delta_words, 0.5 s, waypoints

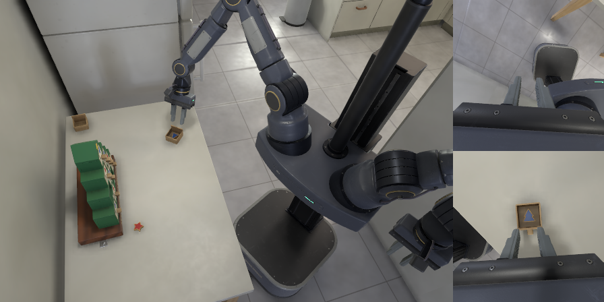R -137 935 855, -12 94 -33, -92 1 38, 30. L 464 717 246, 0 100 0, -68 0 74, 25. Base. Camera 1012, 5 80 60, 100 -7 0

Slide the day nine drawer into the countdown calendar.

R right 6 down 16 away 17 tipnear 8 tipleft 4 L right 0 B500500500
